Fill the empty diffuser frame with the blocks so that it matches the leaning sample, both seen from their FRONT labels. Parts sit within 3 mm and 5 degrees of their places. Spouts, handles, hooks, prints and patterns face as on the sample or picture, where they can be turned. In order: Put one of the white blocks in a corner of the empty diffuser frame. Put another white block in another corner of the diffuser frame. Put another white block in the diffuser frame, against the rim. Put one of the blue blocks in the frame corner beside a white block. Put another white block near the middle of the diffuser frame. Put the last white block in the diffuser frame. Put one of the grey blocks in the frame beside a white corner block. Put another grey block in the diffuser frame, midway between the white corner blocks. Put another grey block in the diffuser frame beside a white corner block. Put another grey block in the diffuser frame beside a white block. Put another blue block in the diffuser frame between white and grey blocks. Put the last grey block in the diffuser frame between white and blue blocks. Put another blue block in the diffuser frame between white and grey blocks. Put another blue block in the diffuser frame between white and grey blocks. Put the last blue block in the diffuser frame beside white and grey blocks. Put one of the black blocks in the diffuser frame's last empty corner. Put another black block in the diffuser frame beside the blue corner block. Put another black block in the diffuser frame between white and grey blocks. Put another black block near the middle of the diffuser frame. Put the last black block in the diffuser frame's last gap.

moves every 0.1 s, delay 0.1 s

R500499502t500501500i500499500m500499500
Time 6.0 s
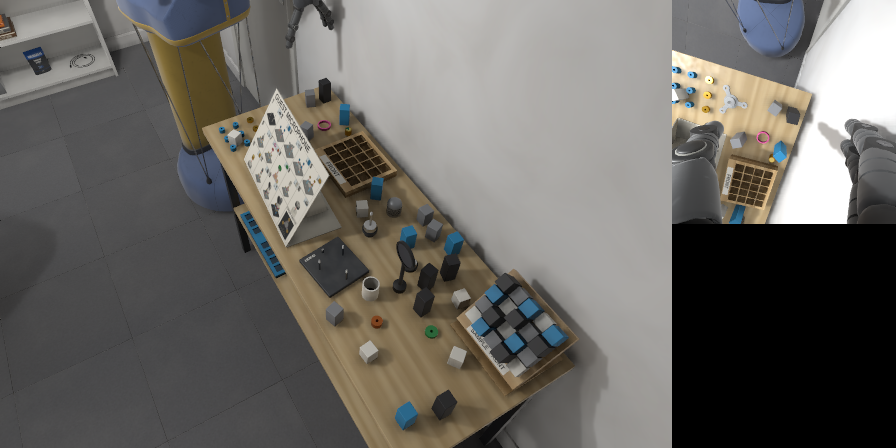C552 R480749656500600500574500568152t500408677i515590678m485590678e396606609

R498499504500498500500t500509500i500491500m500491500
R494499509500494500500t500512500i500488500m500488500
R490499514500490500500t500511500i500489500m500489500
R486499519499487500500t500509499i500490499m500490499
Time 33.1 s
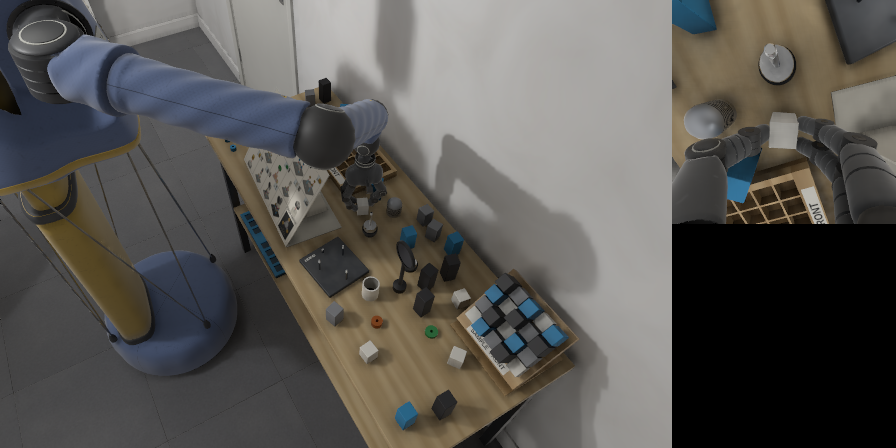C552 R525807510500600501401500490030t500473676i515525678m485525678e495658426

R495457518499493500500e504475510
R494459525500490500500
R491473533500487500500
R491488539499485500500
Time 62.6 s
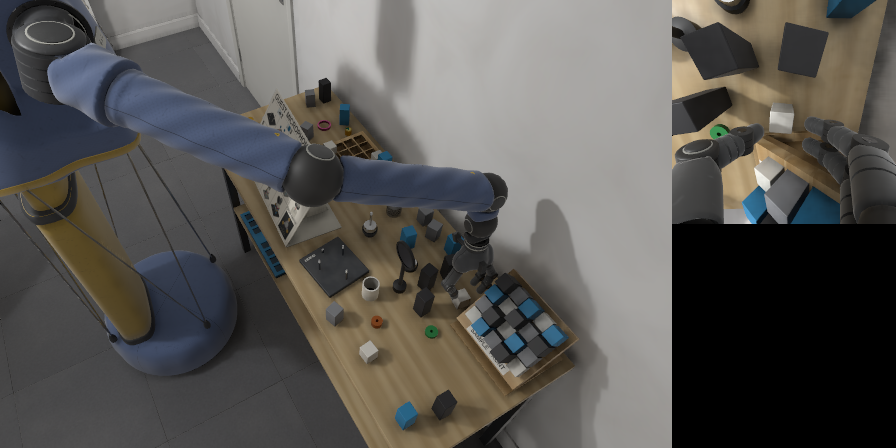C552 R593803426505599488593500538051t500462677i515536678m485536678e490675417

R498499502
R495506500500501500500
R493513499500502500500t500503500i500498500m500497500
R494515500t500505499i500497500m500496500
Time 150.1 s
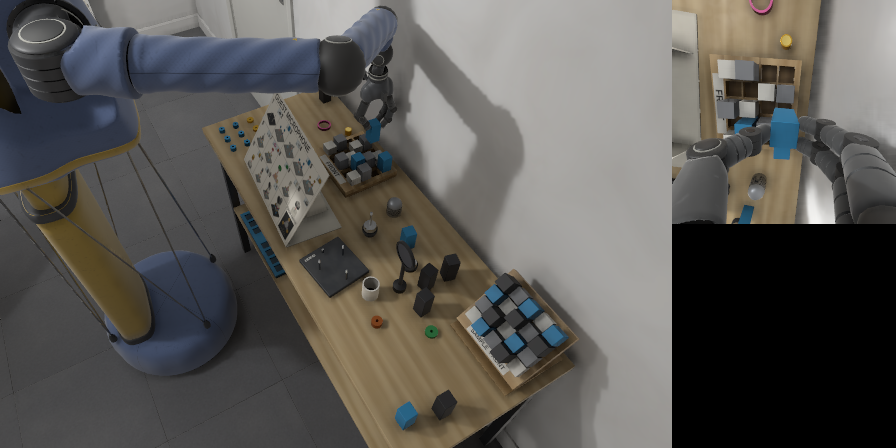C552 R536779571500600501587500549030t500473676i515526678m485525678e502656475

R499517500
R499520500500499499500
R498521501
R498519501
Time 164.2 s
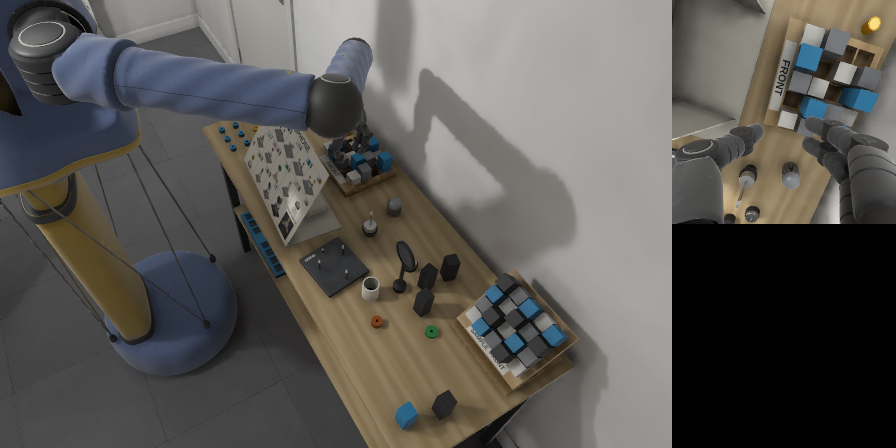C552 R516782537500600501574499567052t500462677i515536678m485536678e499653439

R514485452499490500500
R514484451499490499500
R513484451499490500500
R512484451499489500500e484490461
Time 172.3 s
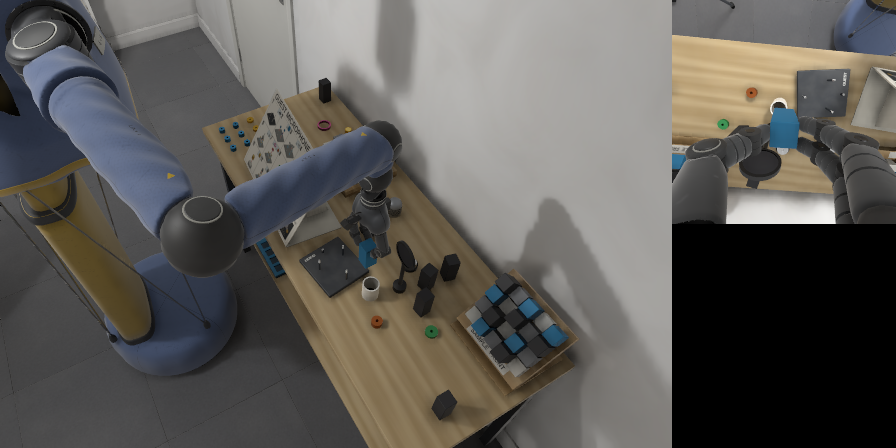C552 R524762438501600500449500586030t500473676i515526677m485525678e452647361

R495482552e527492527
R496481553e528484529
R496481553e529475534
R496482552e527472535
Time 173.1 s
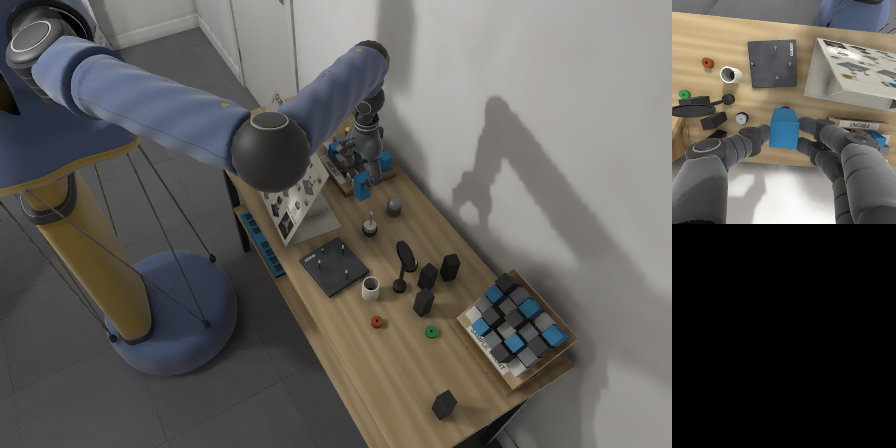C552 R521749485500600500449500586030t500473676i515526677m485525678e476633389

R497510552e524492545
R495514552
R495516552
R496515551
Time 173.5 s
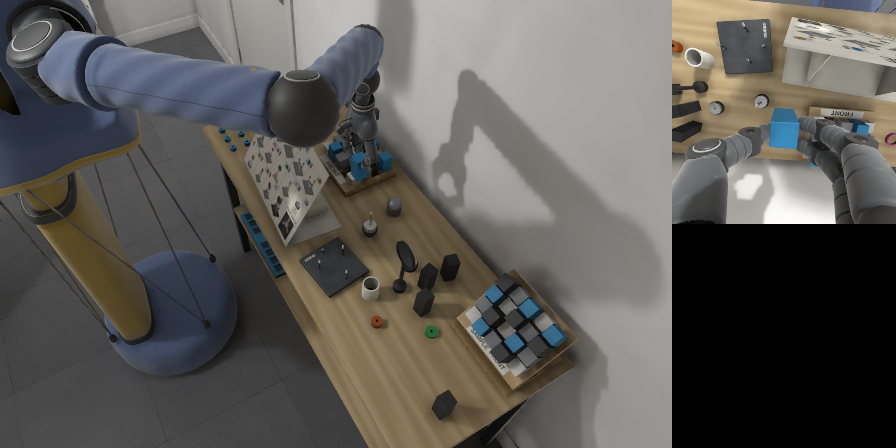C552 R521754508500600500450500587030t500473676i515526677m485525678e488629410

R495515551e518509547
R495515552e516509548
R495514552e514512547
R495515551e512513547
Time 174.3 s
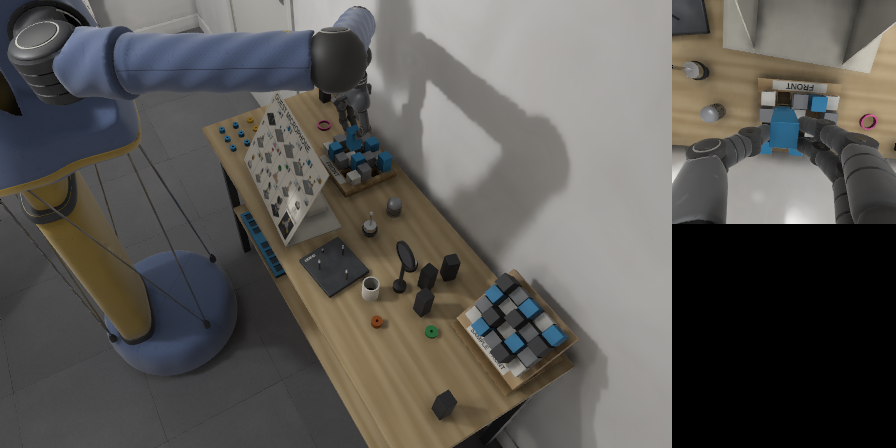C552 R518769554499600500451500587030t500473676i515526677m485525678e501638454

R495515551e502516548
R496514548501500499500e500512546
R496512544
R496510535
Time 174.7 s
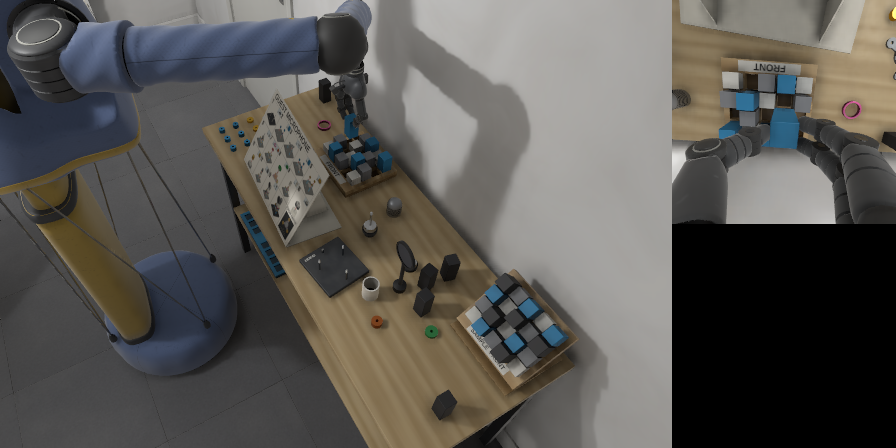C552 R517776576499600500451500587030t500473676i515526677m485525678e502644477

R497506524
R499501512
hold
R498499500
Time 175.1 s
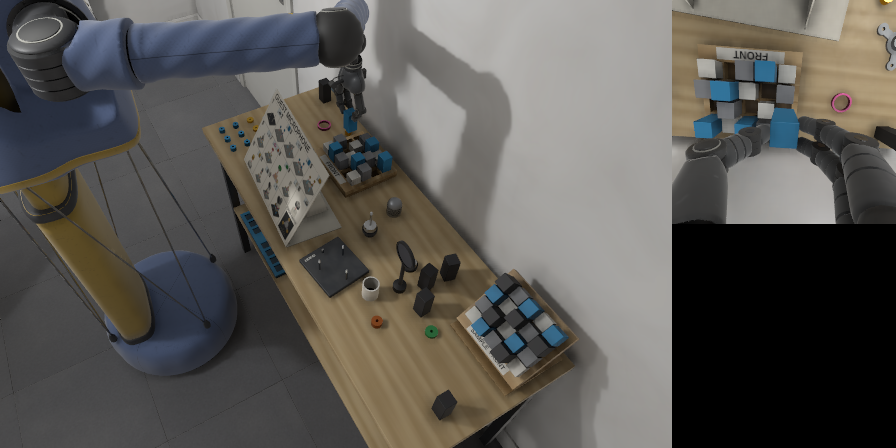C552 R517779585500600500451500587030t500473676i515526677m485525678e501647488

hold
hold
hold
R499504501
R500511501
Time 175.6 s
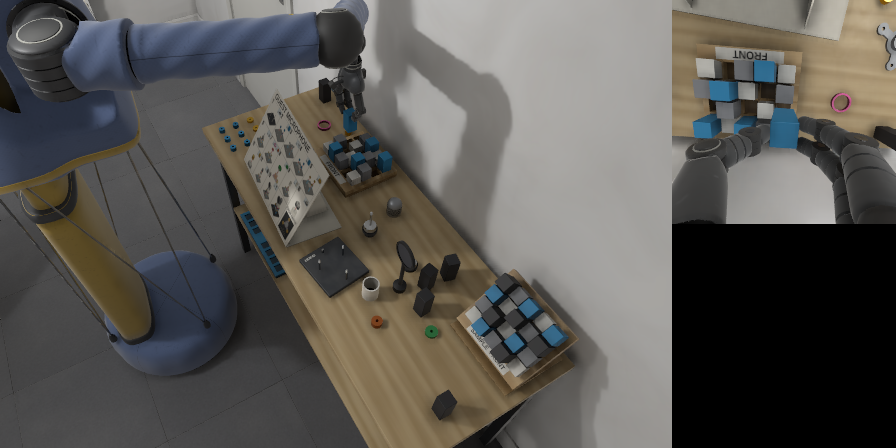C552 R516779585500600501451499587030t500473676i515526677m485525678e501648487

R499517501
R499520501
R499522500
R499520500e499513508
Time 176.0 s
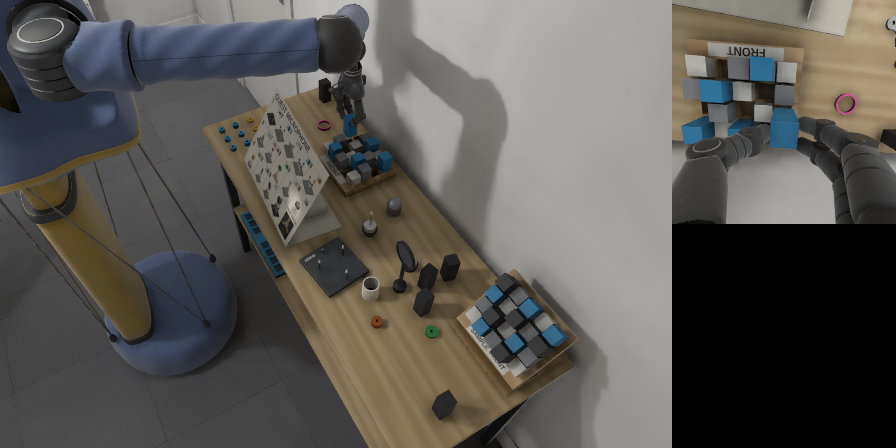C552 R517787585500600501451499587030t500473676i515526677m485525678e500653489

R498516501
R498513501
R499510501
R499508500
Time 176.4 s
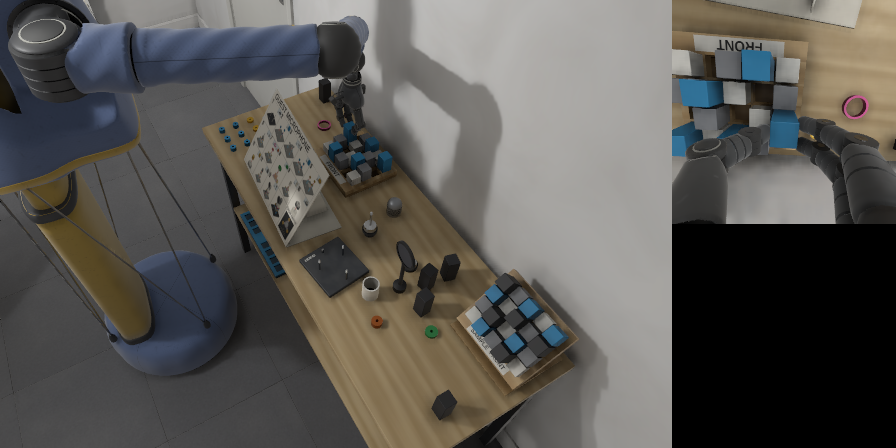C552 R517795585500600501451499587030t500473676i515526677m485525678e500657491

R498506500
R498506500
R499506500
R499505500
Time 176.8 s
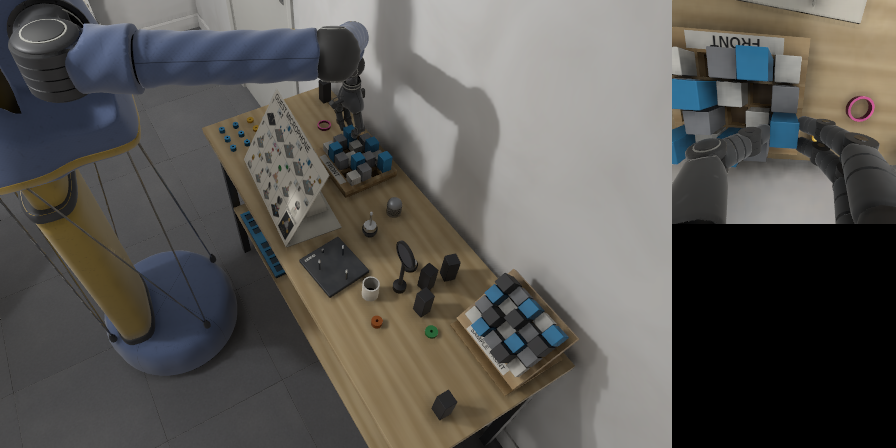C552 R517799585500600501451499587030t500473676i515526677m485525678e499660492

hold
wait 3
Rt500512496i500491498m500490497
Rt500500499i500499500m500499500
Rt500498500i500501500m500501500
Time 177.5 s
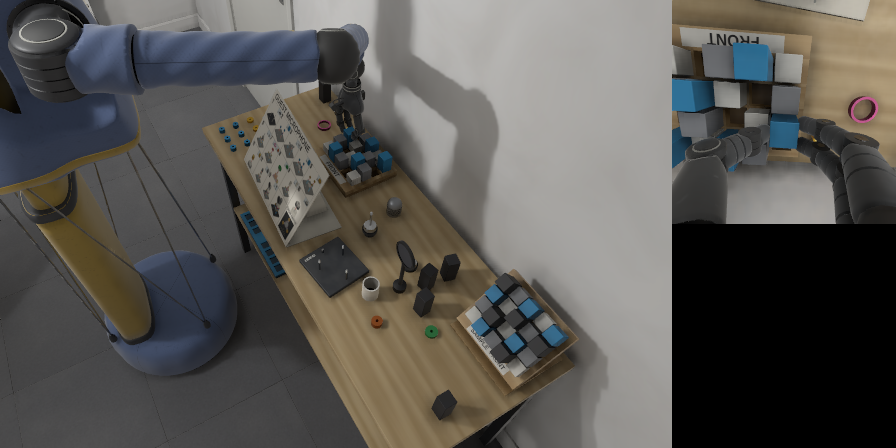C552 R517801585500600501451499587031t500473676i515526677m485525678e499661492

Rt500498500i500503500m500503500
Rt500498500i500504500m500504500
hold
R499499501i500501500
Rt500499500i500501500m500502500
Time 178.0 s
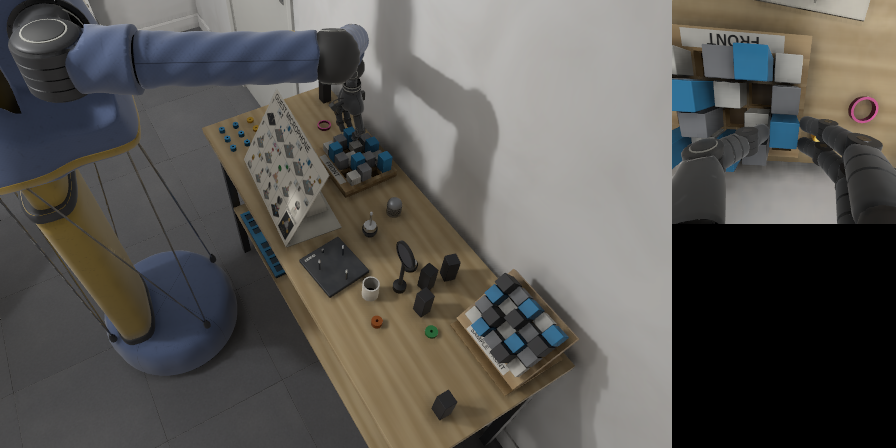C552 R517801585500600501451499587038t500469676i515530678m485530678e499661492

R498492501t500494500i500506500m500507500
R498481500
R496474508500499500500t500494500m500505500
R490472524e497486519
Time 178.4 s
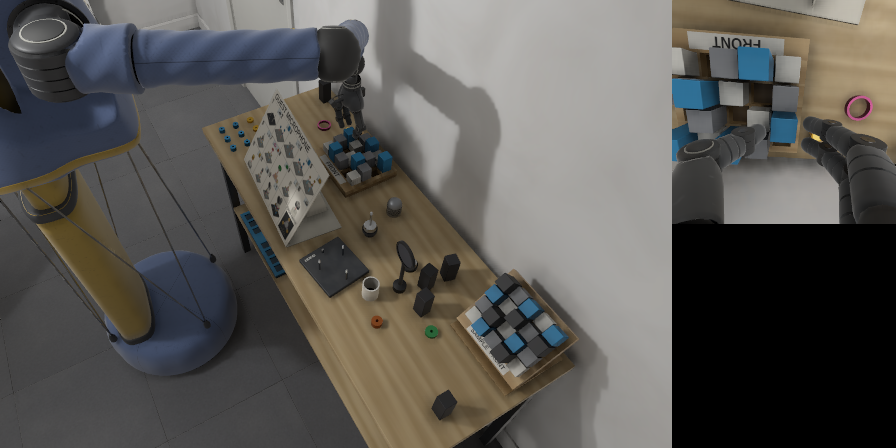C552 R517796585500600501451499587049t500464676i515535678m485535678e500659491

R485478538e494491535
R482487547499499500500e490499544
R481494551e487505548
R481494552e485506549
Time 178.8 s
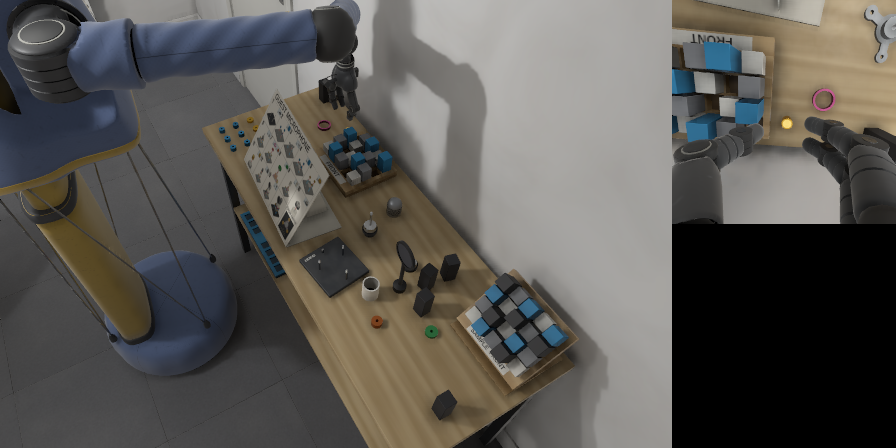C552 R510788603499600501449499586052t500462676i515536678m485536678e497655503

R481496550500499499500e483508547
R480497550e480506548
R480498550e478508550
R481498551501499500500e476509549
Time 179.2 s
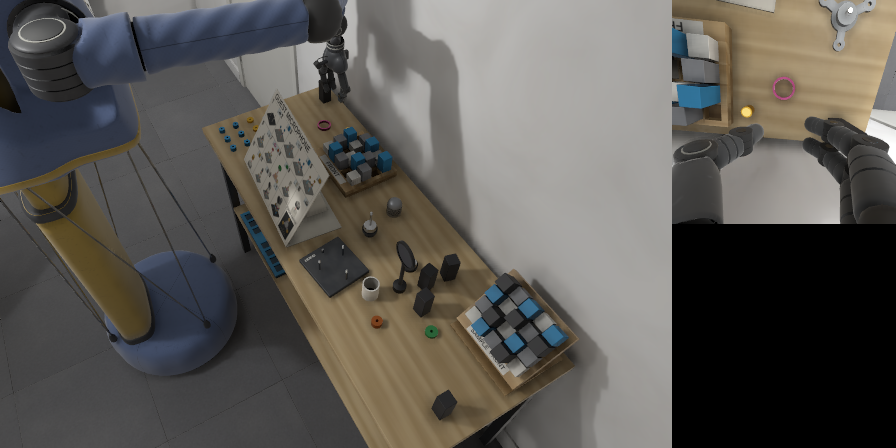C552 R502787625500600500448500586052t500462676i515536678m485536678e490657524

R481501550e473509547
R482502547500499499500e469509548
R484503540500499499500e471513542
R487502531e476511532
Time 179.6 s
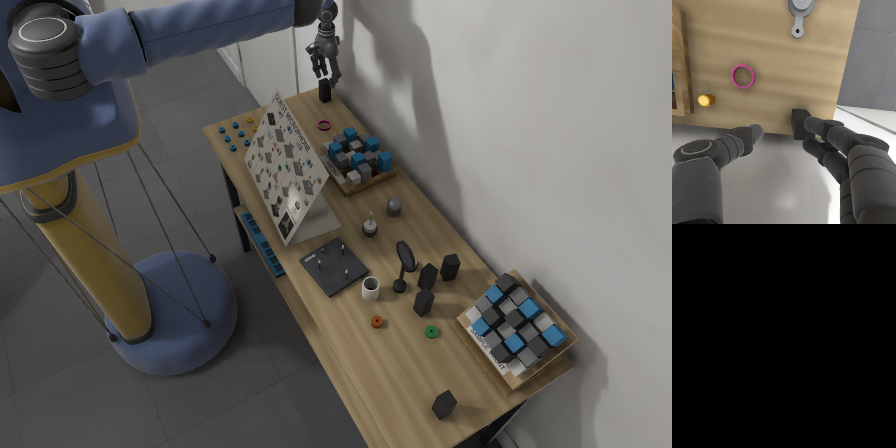C552 R495788647499600500447500585052t500462676i515536678m485536678e478660546

R492501519
hold
hold
hold
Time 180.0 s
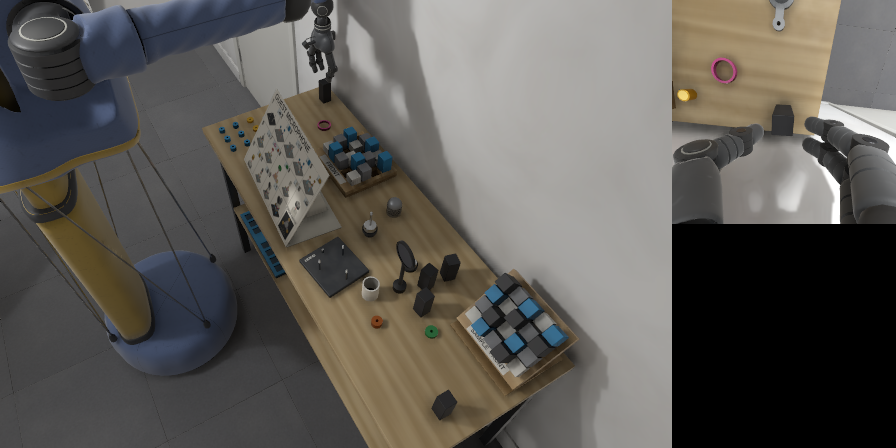C552 R492789654500600500447500585052t500462676i515536678m485536678e471662555

hold
R498499500
hold
hold
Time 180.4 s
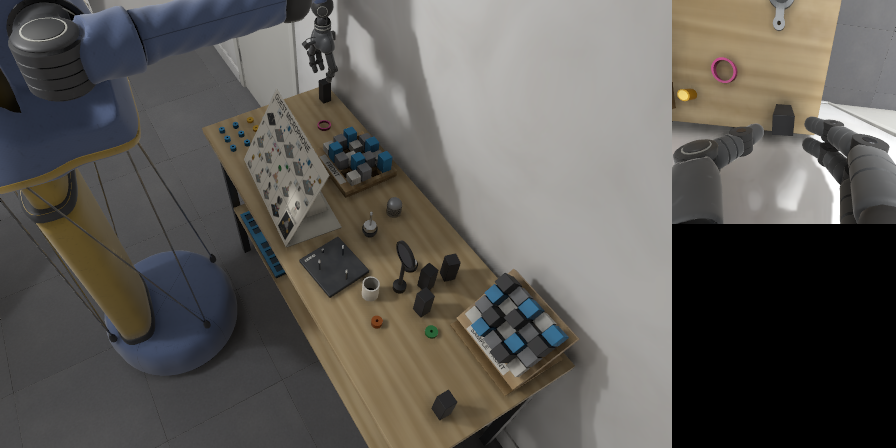C552 R492789654500600501447499585052t500462676i515536678m485536678e472662554

R498499499
hold
R499499499
hold
R499501500
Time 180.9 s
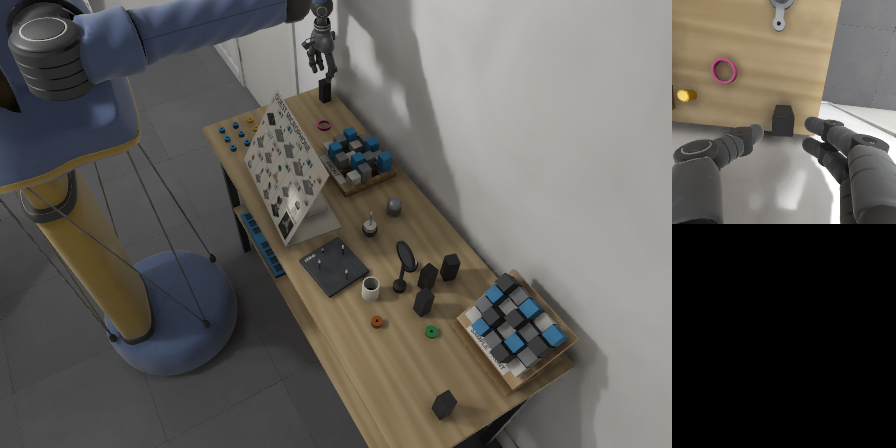C552 R492789653500600501447499585052t500462676i515536678m485536678e472662554

R501511500
R503521501500499500500t500503500i500497500m500497500
R502520501t500505499i500496499m500496499
R500515500t500502500i500498500m500497500
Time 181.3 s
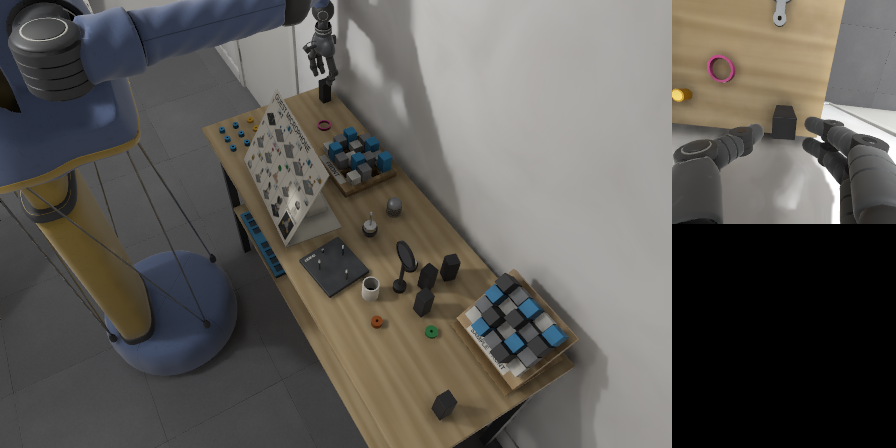C552 R493794654499600501446499584051t500462676i515536678m485536678e470666556

R499509499t500506499i500495499m500495499
R498505499t500513497i500490498m500490498
Rt500501500i500499500m500498500
Rt500495502i500503501m500503501
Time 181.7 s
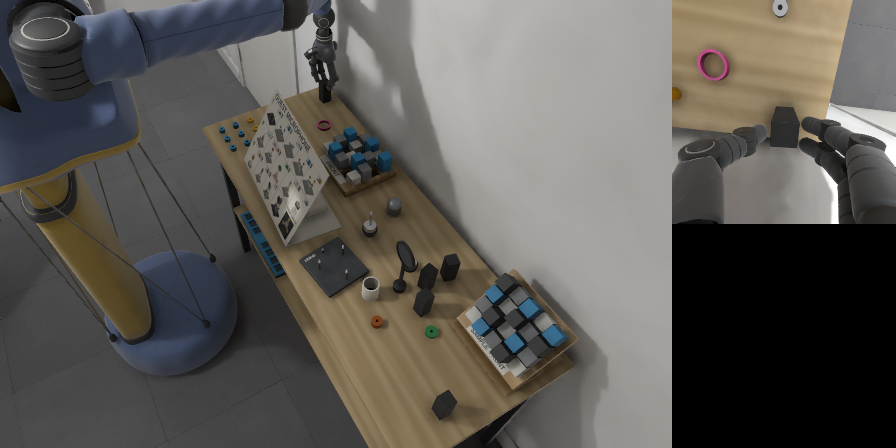C552 R493800654499600501446499584038t500470675i515530677m485530677e469669556

R499499500t500499502i500501501m500500501
Rt500512498i500492499m500491499
Rt500522493i500483496m500483496
Rt500503501i500497501m500496501
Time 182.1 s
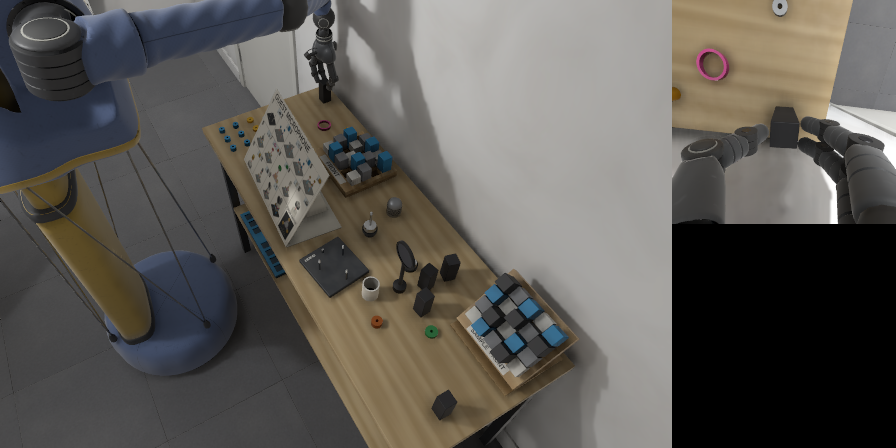C552 R494800654500600501446499584036t500471676i515529677m485528678e469670556

Rt500504499i500497499m500496499
Rt500513496i500490498m500489497
Rt500523490i500483494m500483493
Rt500523491i500484495m500483494
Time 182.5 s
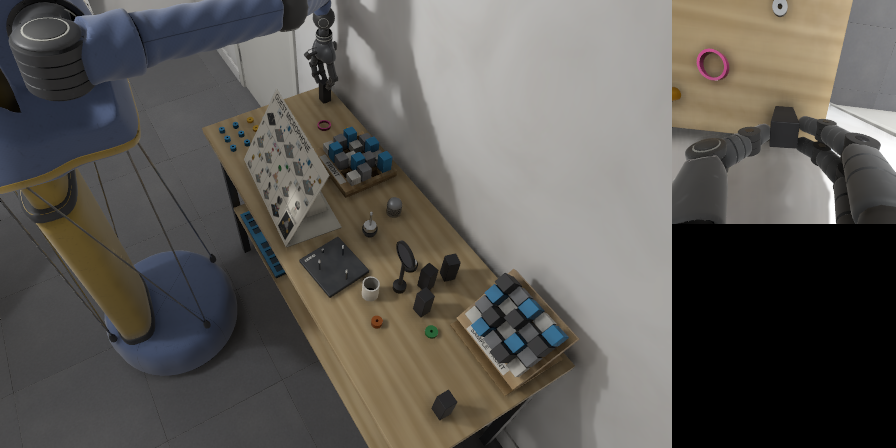C552 R493800654500600501446499584032t500473676i515527677m485526678e469670556

R499497499t500523491i500483494m500482494
R500490497
R502482494
R506476485i500483495
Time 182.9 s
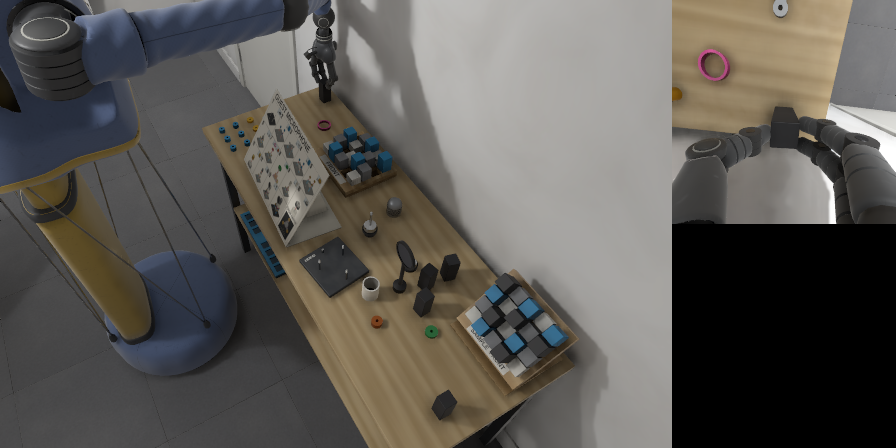C552 R494798653500600501446499584030t500474675i515527677m485526677e470668556

R510472477500501500500
R514470470e522477471
R517472464500501500500
R519476460
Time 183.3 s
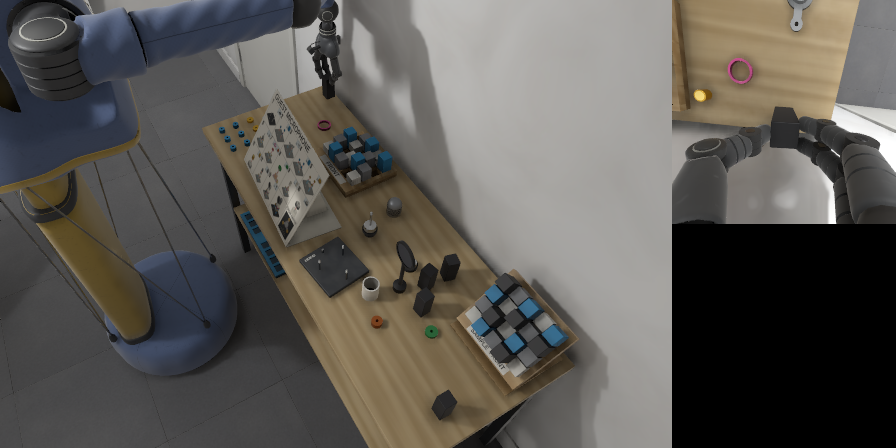C552 R498787644500600501447499585030t500474675i515527677m485526677e479659545

R519481459499501501500
R519483458499501501500
R520484459
R520485458500501500500
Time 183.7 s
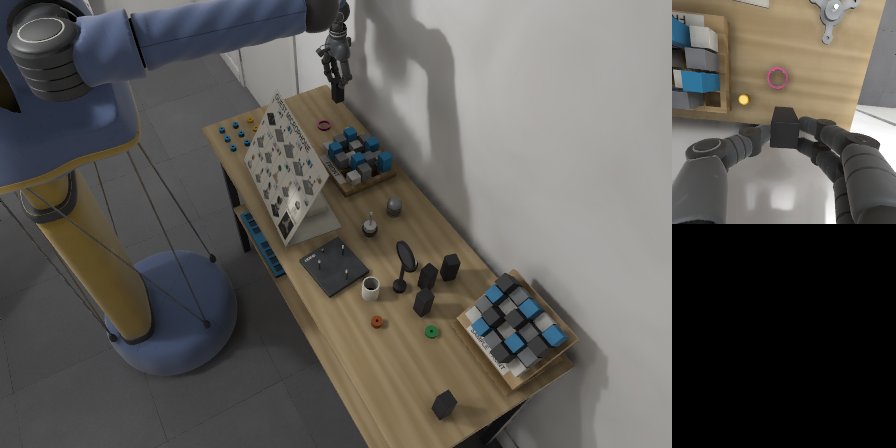C552 R507778626500600501448499586030t500474675i515527677m485526677e489652526

R519486458499502500500e514488465
R520489458e512488467
R520493458499501501500e511493466
R519499461500501501500
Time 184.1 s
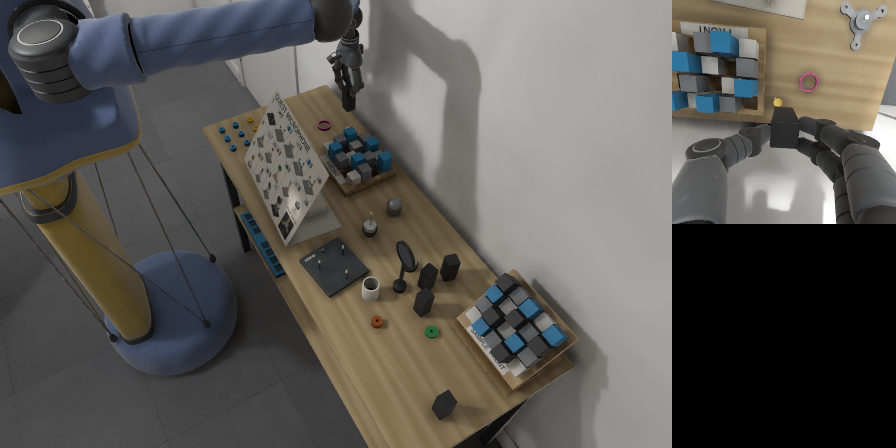C552 R516773607501600501450500586030t500474675i515527677m485526677e496646508

R516505465500501500500
R512506474499501500500
R508505483
R503503492
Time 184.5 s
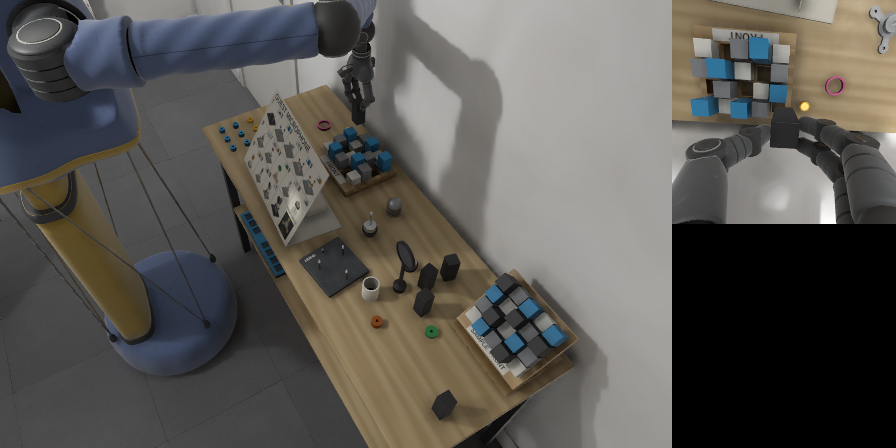C552 R524775592500600501451499587030t500474675i515527677m485526677e499646494

hold
hold
hold
hold
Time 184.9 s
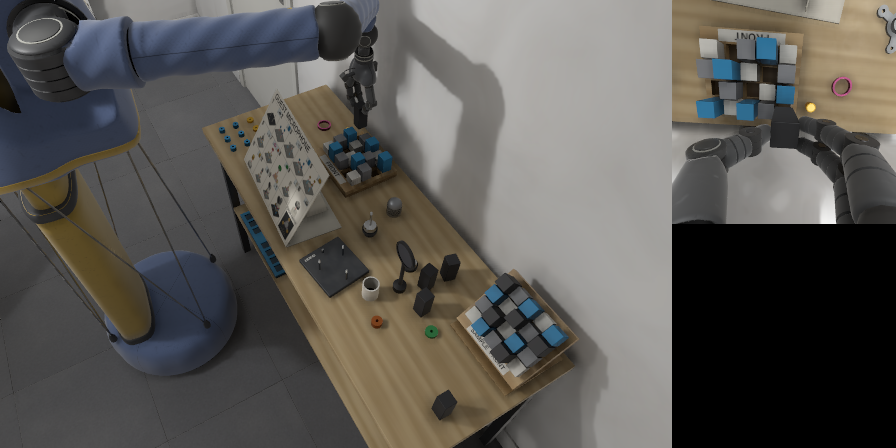C552 R525776590500600500451499587030t500474675i515527677m485526677e500647493

hold
R499498500
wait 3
R498502502
R498506503500499500500
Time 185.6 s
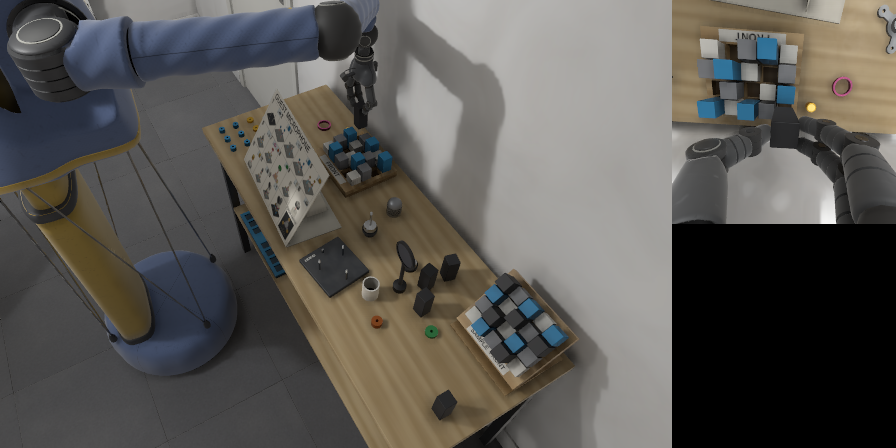C552 R525776589500600500451499587030t500474675i515527677m485526677e500647493

R498515502
R498522501e499516508
R498524501e498516508
R499521501e498514507
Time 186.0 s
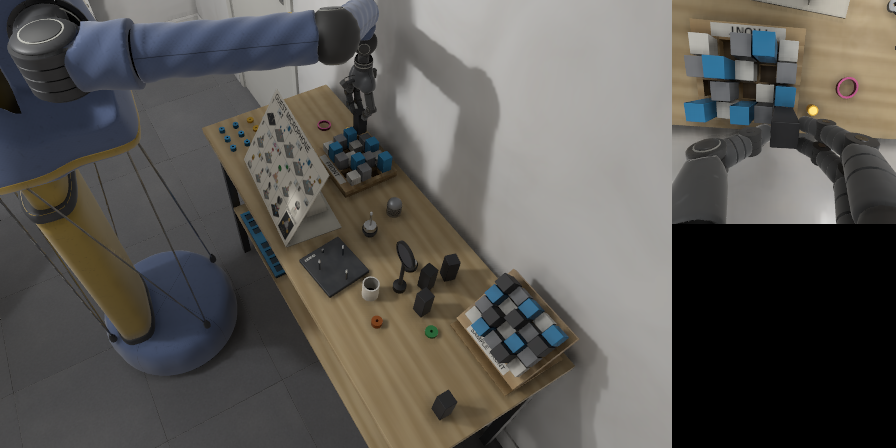C552 R525784590499600500450499587030t500474675i515527677m485526677e499651495

R499518500e498515504
R498515500e498513503
R499509501e498510503
R498507501e498509503
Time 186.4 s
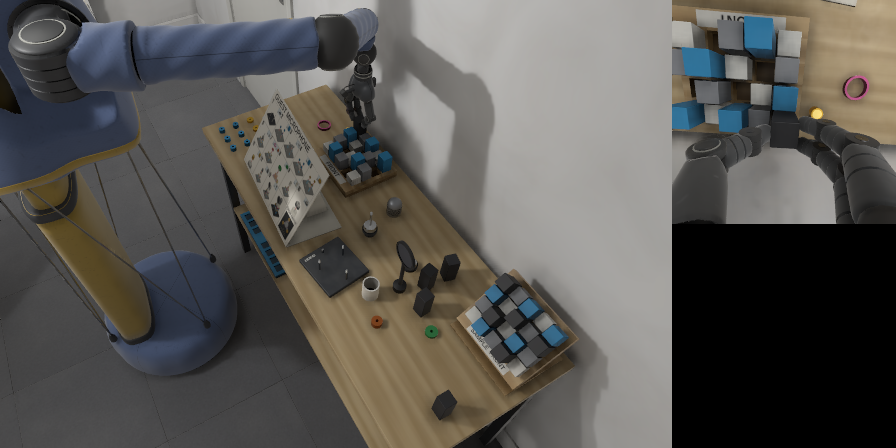C552 R525792590500600500450499587030t500474675i515527677m485526677e499656497

R498507500e498508502
R498507500
R499505501
R499504501
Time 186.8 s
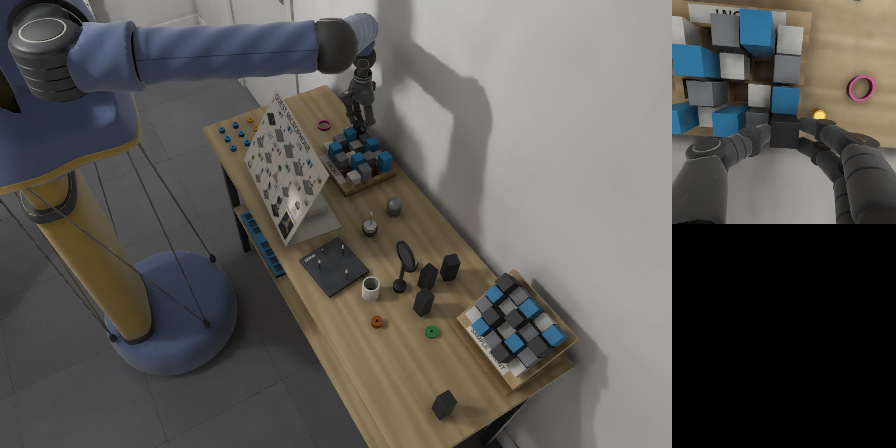C552 R525796590500600500450499587030t500474675i515527677m485526677e498659497

R498502501
hold
hold
Rt500517495i500487496m500486496
Rt500506499i500495499m500495499
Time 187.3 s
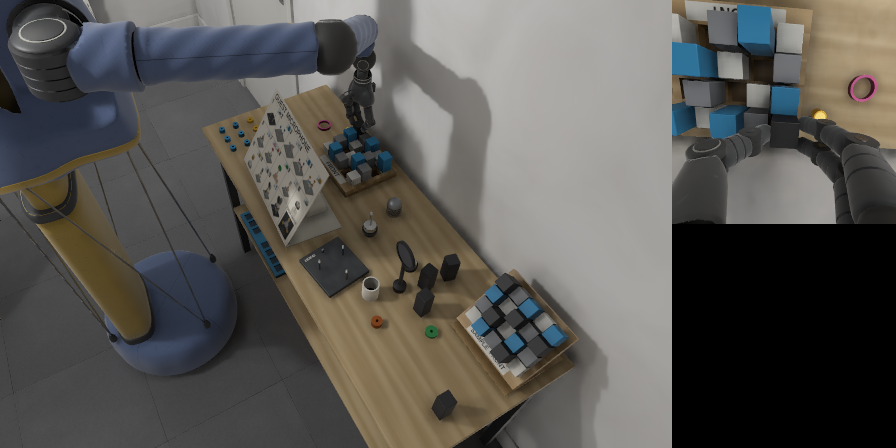C552 R525797590500600500450499587030t500474675i515527677m485526677e498660498

Rt500499500i500501500m500501500
Rt500498500i500502500m500502500
Rt500497499i500504500m500503500
hold
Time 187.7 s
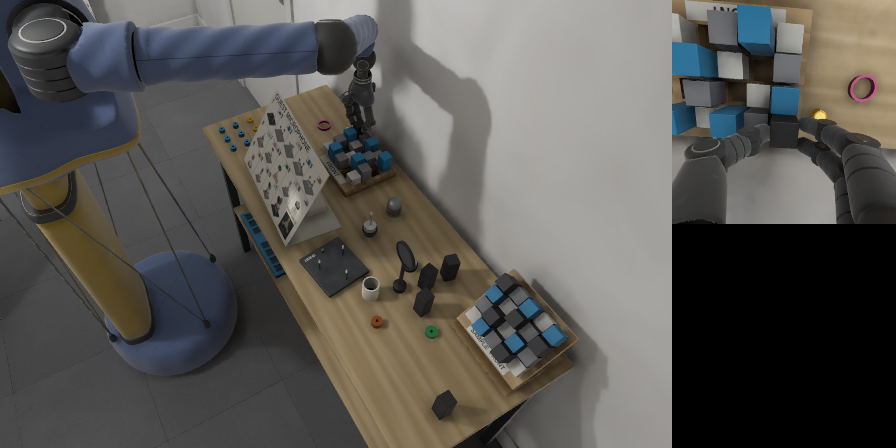C552 R525797590500600500450500587034t500471676i515528678m485527678e498660498

Ri500502500m500502500
R499498500
R499496500t500496501i500504500m500505500
R499487500t500494501i500505500m500506500
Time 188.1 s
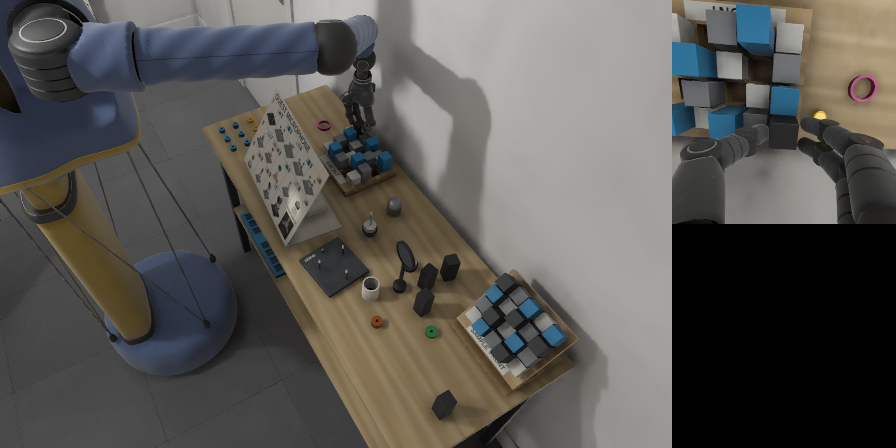C552 R525797590500600500450499587038t500469675i515531678m485530678e498660498

R500477498t500494501i500505500
R505472485
R512475470500502500500t500498500m500502500e506484473
R517483459e506488466
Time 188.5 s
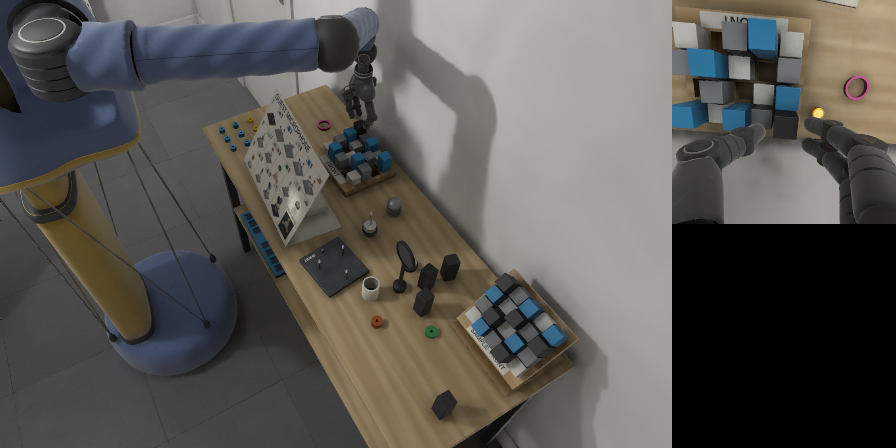C552 R526789587500600500450500587049t500464676i515536678m485535678e499655493

R520491453500502500500t500499500e505493463
R521497451500503500500
R520499452500503500500
R520499453499503500500
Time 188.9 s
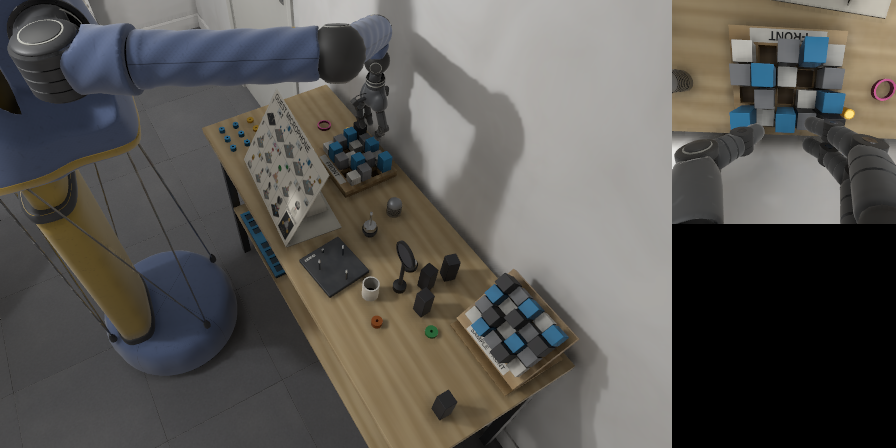C552 R535785567500600501454499589051t500463676i515536678m485536678e502650475

R519500452499502500500e500500468
R520500452500502500500e500498468
R520500452500503500500e499499469
R520501452500503500500e497501470
